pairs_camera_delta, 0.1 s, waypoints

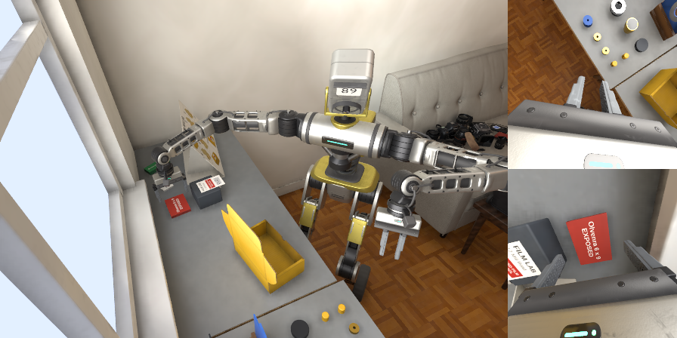R -354 111 1380, 8 78 62, -88 34 -32, 109. L 387 237 893, -9 96 26, -92 -19 35, 29. Base. Camera 1000, -8 -78 -62

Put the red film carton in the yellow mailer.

R: position x=+2 y=+19 z=+22 rotation rx=+0.0 ry=+0.0 rz=-0.1 grip=+1 | L: position x=+0 y=+0 z=+0 rotation rx=+0.1 ry=+0.4 rz=+0.3 | base forward=+0 left=+0 turn_left=+0.0
